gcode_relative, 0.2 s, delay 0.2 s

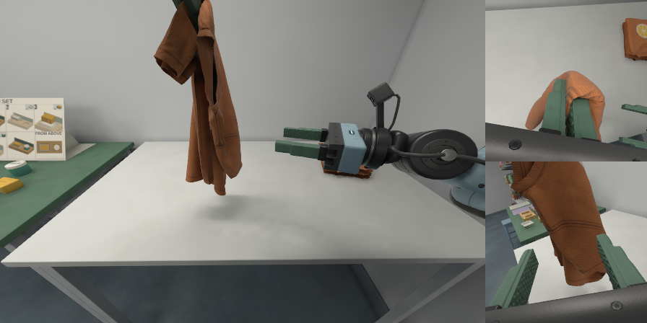R 541 -86 1081, 41 91 -6, 91 -41 0, 64. L 599 79 1271, 65 -26 -71, -37 -93 0, 4. Base. Head 0 31. Camera 240 0 1211, 85 0 -52, 0 -100 0

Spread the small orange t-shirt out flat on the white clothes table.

T1 G91 G1 X-1.5 Y2.2 Z-1.6 A0.0 B-0.1 C-1.7 S64.5
T2 G91 G1 X3.0 Y0.6 Z-1.9 A-0.1 B-0.2 C6.0 S0.5
